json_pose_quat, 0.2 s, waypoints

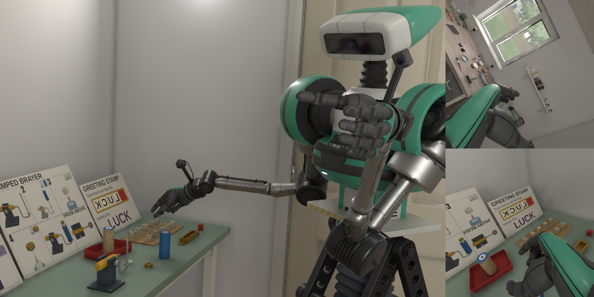R 268 -687 155, 71 -16 -69, -23 -97 -1, 35, tips 15 12 124, 15 81 126, 7 43 74, -10 40 66, -21 39 59. L 474 420 609, 98 -9 15, -11 -98 14, 96, tips 15 12 123, 21 -106 124, 4 -106 125, -13 -107 122, -28 -104 102. Base. Camera 945 1005 658, -47 -87 -15, -88 47 5
{"right": {"position": [0.268, -0.687, 0.155], "rotation": [0.041, 0.912, -0.110, 0.393], "gripper": 0.035, "thumb": [0.015, 0.012, 0.124], "index": [0.015, 0.081, 0.126], "middle": [0.007, 0.043, 0.074], "ring": [-0.010, 0.040, 0.066], "little": [-0.021, 0.039, 0.059]}, "left": {"position": [0.474, 0.420, 0.609], "rotation": [0.089, 0.652, 0.015, 0.753], "gripper": 0.096, "thumb": [0.015, 0.012, 0.123], "index": [0.021, -0.106, 0.124], "middle": [0.004, -0.106, 0.125], "ring": [-0.013, -0.107, 0.122], "little": [-0.028, -0.104, 0.102]}, "base": [0.000, 0.000, 0.000]}

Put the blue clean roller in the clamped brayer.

{"right": {"position": [0.230, -0.665, 0.142], "rotation": [0.046, 0.913, -0.126, 0.384], "middle": [0.007, 0.043, 0.073]}, "left": {"position": [0.475, 0.420, 0.608]}}
